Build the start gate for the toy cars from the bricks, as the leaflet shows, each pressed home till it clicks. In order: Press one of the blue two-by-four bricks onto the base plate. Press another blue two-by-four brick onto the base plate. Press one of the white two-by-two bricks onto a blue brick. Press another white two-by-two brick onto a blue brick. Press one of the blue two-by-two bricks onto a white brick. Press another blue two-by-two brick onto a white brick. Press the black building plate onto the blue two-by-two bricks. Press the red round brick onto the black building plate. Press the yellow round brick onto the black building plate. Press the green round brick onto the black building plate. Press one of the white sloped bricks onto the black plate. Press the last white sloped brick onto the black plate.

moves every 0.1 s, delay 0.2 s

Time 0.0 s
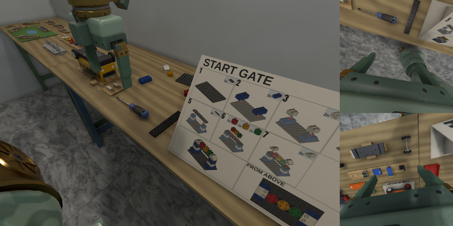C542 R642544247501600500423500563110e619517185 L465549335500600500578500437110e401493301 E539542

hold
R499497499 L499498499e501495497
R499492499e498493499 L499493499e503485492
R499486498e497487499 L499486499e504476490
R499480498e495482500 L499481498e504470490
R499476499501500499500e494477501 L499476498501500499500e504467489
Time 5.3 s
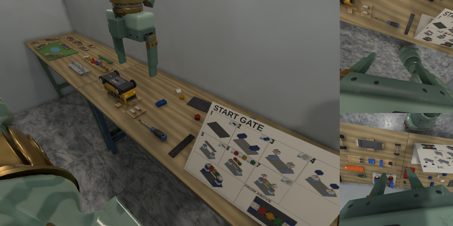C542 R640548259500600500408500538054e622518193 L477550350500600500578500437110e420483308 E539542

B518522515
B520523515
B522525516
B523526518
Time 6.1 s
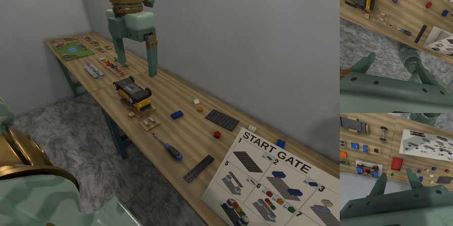C542 R640548259500600500408500538054e621518193 L477550350500600500578500437110e420483308 E539542

B528533522
B529533523
B529534523
B530535523
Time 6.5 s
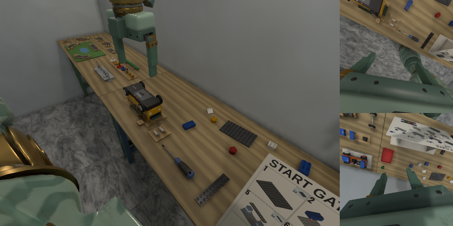C542 R640548259500600500408500538054e622518193 L477550350500600500578500437110e420483307 E539542

B529534522
B529534523
B529534523
B529534522
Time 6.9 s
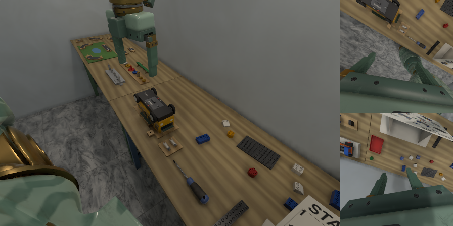C542 R640548259500600500408500538054e622518189 L477550350500600500578500437110e421483305 E539542

B529533522
B529533522
B527531521
B526531520
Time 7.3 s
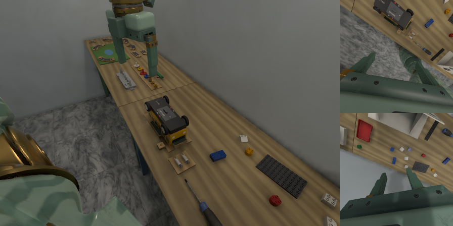C542 R640548259500600500408500538054e622518189 L477550350500600500578500437110e421483305 E539542

B525530520
B524528519
B523526518
B522525517
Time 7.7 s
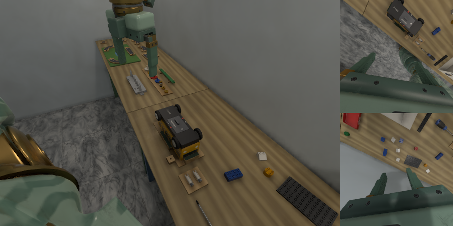C542 R640548259500600500408500538054e622518193 L477551350500600500578500437110e420483307 E539542

B520523515
B519521514
B517519513
B514516511
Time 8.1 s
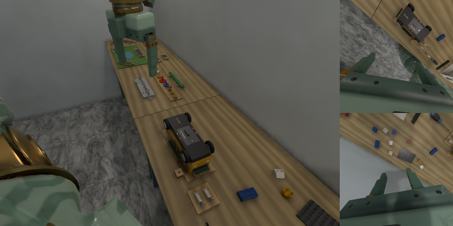C542 R640548259500600500408500538054e622518193 L477550350500600500578500437110e420483307 E539542

B513515510
B511513508
B509510507
B506507505
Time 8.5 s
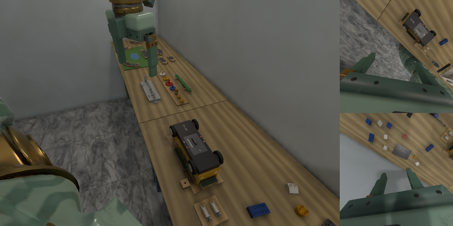C542 R640548259500600500408500538054e622518193 L477550350500600500578500437110e420483307 E539542

B505505503
B503503502
hold
hold
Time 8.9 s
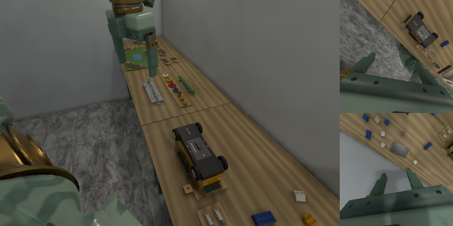C542 R640548259500600500408500538054e622518193 L477550350500600500578500437110e420483307 E539542

hold
hold
hold
hold
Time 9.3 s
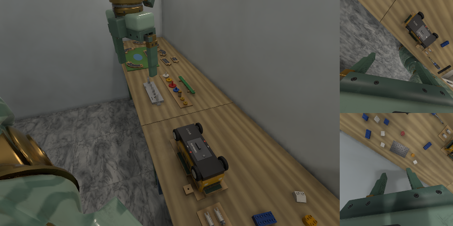C542 R640548259500600500408500538054e622518193 L477550350500600500578500437110e420483307 E539542

E494501
E475502
E447505
E415508
E386511
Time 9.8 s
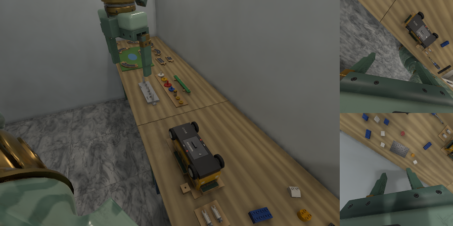C543 R637548271500600500405500530054e624518204 L466550347500600500583500444110e414483300 E534542

E363513
E348515
E343515
E347515
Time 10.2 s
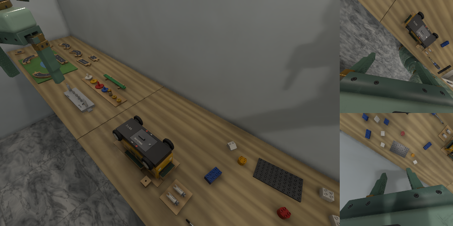C546 R594547337500600500403500475054e619517274 L410549313500600500600500496110e390481244 E503545

E359513
E380511
E409509
E442506
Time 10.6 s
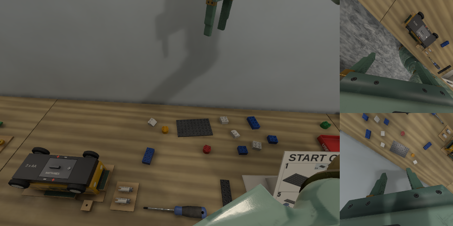C549 R514546373500600500436500423054e571516336 L378548244500600500583500556110e402480177 E467549

hold
hold
hold
hold
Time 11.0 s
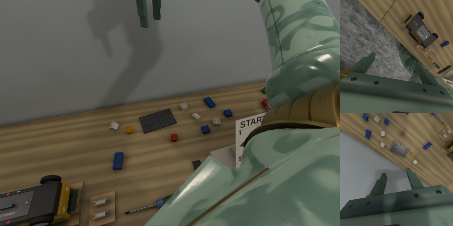C550 R485545373500600500453500412054e549515348 L378548220500600500570500571110e415480159 E455550

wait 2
R497508493500499500500
R493518487500497500500
R491524483500492500500
R490527480500487500500
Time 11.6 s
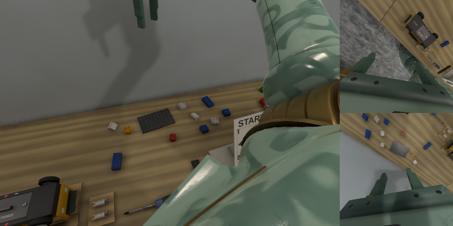C550 R484548371500600500454500411054e548518349 L378548220500600500570500571110e415480159 E455550

R490526481500484500500
R491524483500483501500
R492523483499482501500
R492522484499481500500
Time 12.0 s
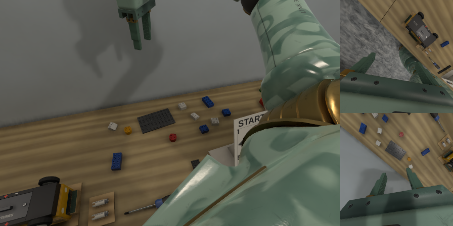C550 R479559363500600501473501404054e548524351 L378548220500600500570500571110e415480159 E455550

R491521485500481500500
R491521484500482500500
R492522483500482500500
R492522484500482501500
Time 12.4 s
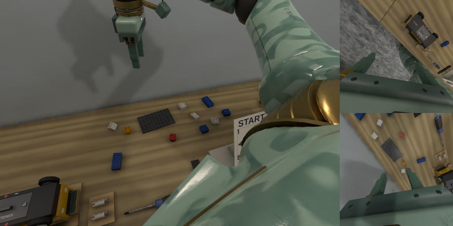C550 R475570356500600501501501400054e546528351 L378548220500600500570500571110e415480159 E455550

R492522484499481501500
R492521484499482500500
R492522484500482500500
R491522484500482500500
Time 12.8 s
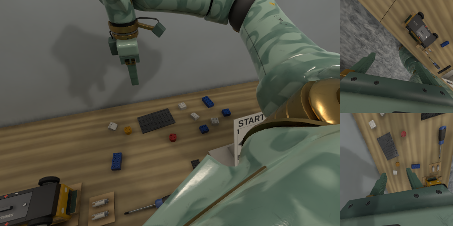C550 R472580349500600500529500404054e543533352 L378548220500600500570500571110e415480159 E455550

R492521485500482500500
R492521485500481501500
R492522484500482501500
R492522484500482500500
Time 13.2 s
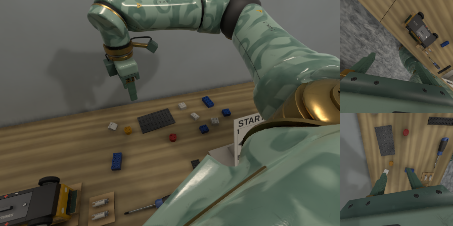C550 R468589342500600500555500416054e539537352 L378548220500600500570500571110e415480159 E455550

R491522484500482500500
R492522484500482501500
R492522484500481501500
R492522484500481500500
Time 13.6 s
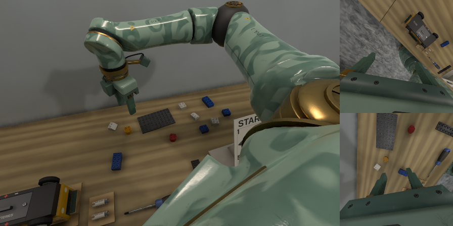C550 R464598336500600500574500432054e535540352 L378548220500600500570500571110e415480159 E455550

R491521484500482500500
R492521484500482500500
R492521485500482501500
R492522485500482501500
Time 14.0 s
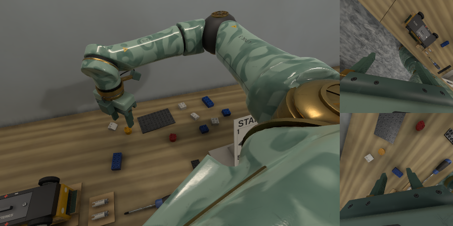C550 R460609329500600500591500459054e527546350 L378548220500600500570500571110e415480159 E455550

R492522484500482500500
R492522484500482500500
R491521484500484501500
R492521484500486501500
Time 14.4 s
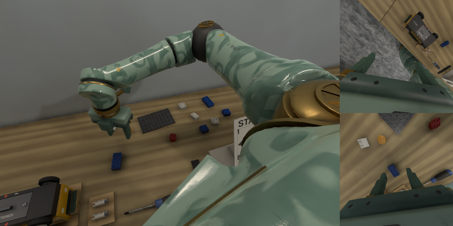C550 R456619322501600500599500486054e521551348 L378548220500600500570500571110e415480159 E455550

R493520485500489500500
R493519487500492500500
R494515489500495500500
R496512491
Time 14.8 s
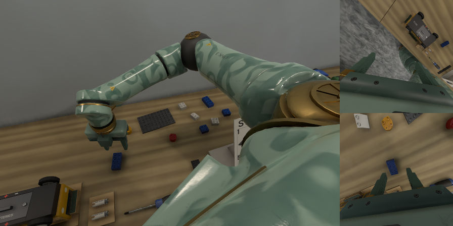C550 R453629315500600500600499506054e515556345 L378548220500600500570500571110e415480159 E455550

R497508494500499501500
R498505496
hold
R500501499
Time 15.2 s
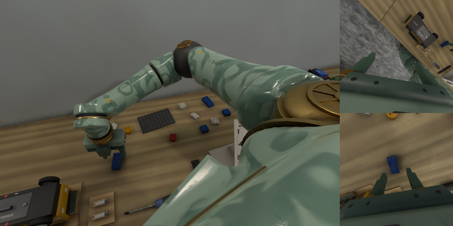C550 R451634312500600501599500510054e512559343 L378548220500600500570500571110e415480159 E455550

hold
hold
R500499500
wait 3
R497508503
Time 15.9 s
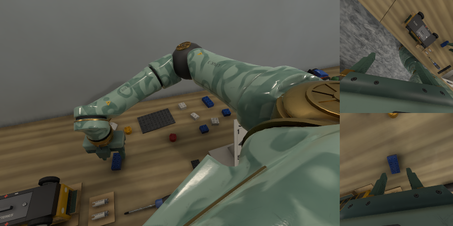C550 R450634312500600501600500510054e512559343 L378548220500600500570500571110e415480159 E455550

R494516505e494506496
R495521504
R498522502
R500519500
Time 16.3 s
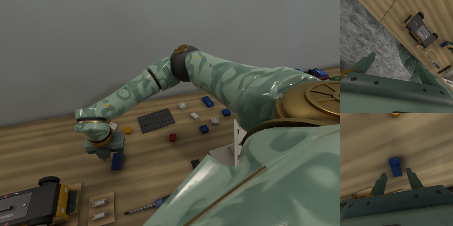C550 R449640313500600501600500510054e511561342 L378547220500600500570500571110e415480159 E455550

R501514499500500500500
R501510500
R500506500
R500503500
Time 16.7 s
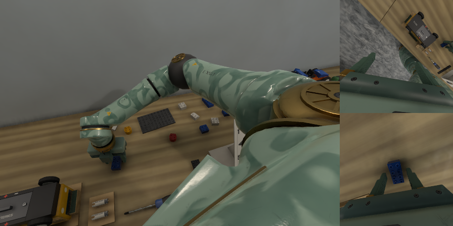C550 R449647313500600500600500510054e510565340 L378547220500600500570500571110e415480159 E455550

hold
hold
R500500500500500500460
R500500500500500500460
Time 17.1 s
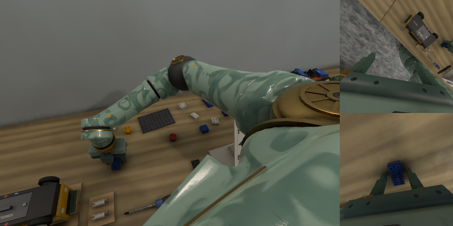C550 R448648313500600500600500510054e510566340 L378547220500600500570500571110e415480159 E455550

R501499499500500500464
hold
R500500500
hold
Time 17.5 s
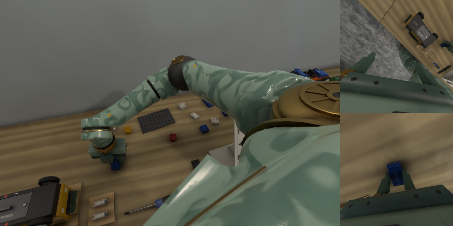C550 R449648313500600500600500510030e510566340 L378547220500600500570500571110e415480159 E455550

hold
R501489500
R501477501
R502471504500498500500
R503470508499497500500
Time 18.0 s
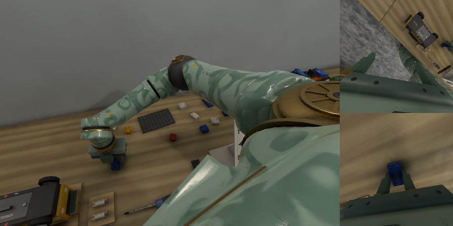C550 R449645313500600500600500510030e511563341 L378547220500600500570500571110e415480159 E455550

R506473514499496500500
R509477518500495500500
R512481522500495500500
R513484528500495500500
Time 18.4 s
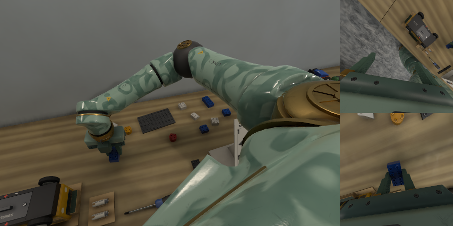C550 R451633318500600500599500515030e516555345 L378547220500600500570500571110e415480159 E455550

R515488533500494500500
R518491537500493500500
R520495540500492500500
R521499543501492500500
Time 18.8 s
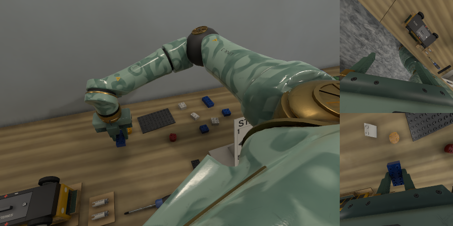C550 R456627329500600500597501522030e523551349 L378547220500600500570500571110e415480159 E455550

R520503541501493500500
R518507536500494500500
R514512528500495500500
R510517520501496500500
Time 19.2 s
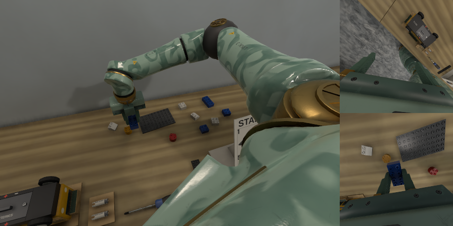C550 R465626349500600500594501535030e535548351 L378547220500600500570500571110e415480159 E455550

R506521511
R503523505
R501520502
R501515500
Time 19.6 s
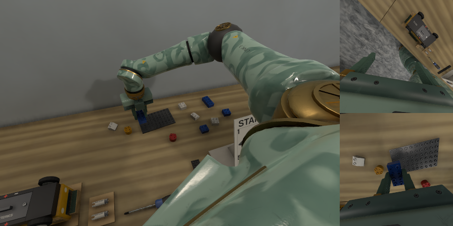C550 R469635356500600500592500539030e536553351 L378547220500600500570500571110e415480159 E455550

R500510499
R500506500
R500503500
hold
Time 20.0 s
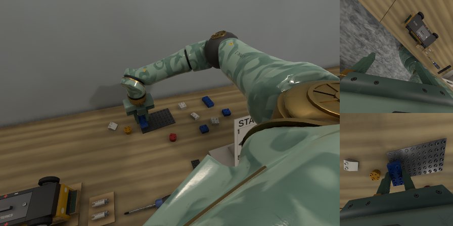C550 R469641357500600500592500539030e535556350 L378547220500600500570500571110e415480159 E455550

hold
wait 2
R499500502
R498501505
R499503504
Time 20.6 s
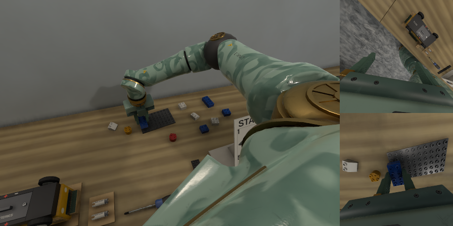C550 R469641357500600500592500539030e534556350 L378547220500600500570500571110e415480159 E455550

R500505501
R500505500
R500504500
R500503499
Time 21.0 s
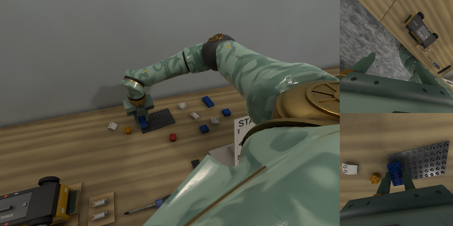C550 R469643358500600500592500539030e533557349 L378547220500600500570500571110e415480159 E455550

R500503499
R501503500
R501503500
R500505500
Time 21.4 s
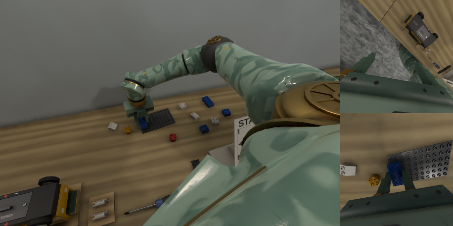C550 R468645358500600500592500539030e533558349 L378547220500600500570500571110e415480159 E455550

R500509499
R500511499
R500513499
hold
